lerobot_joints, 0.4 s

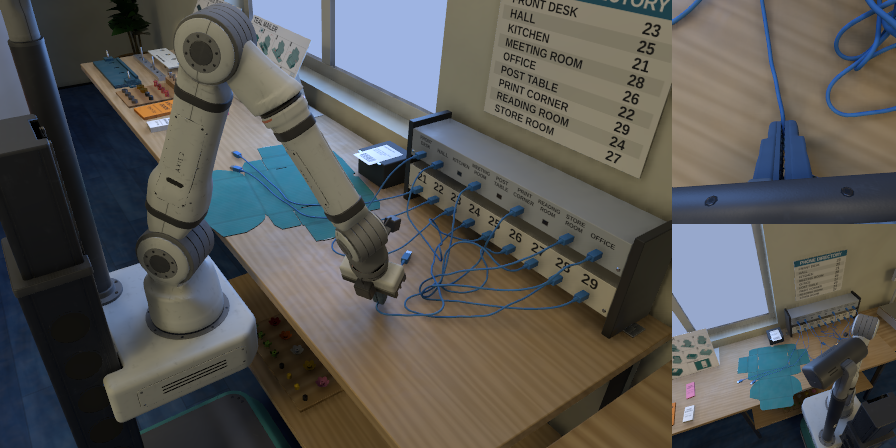R joints 47 13 136 47 34 -115, 383 -211 24, 37 21 -91, 47 -88 -1, 2. Torso joints 353. Base. Camera -147 -878 745, 45 71 -55, 84 -54 0
{"j1.pos": 47.0, "j2.pos": 13.3, "j3.pos": 135.6, "j4.pos": 47.2, "j5.pos": 34.1, "j6.pos": -115.3, "grip.pos": 2, "t1.pos": 352.7, "forward.pos": 0.0, "left.pos": 0.0, "turn_left.pos": 0.0}

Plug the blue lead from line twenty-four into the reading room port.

{"j1.pos": 52.8, "j2.pos": 11.8, "j3.pos": 138.7, "j4.pos": 48.0, "j5.pos": 33.6, "j6.pos": -118.2, "grip.pos": 0, "t1.pos": 352.7, "forward.pos": -0.1, "left.pos": 0.0, "turn_left.pos": 0.0}
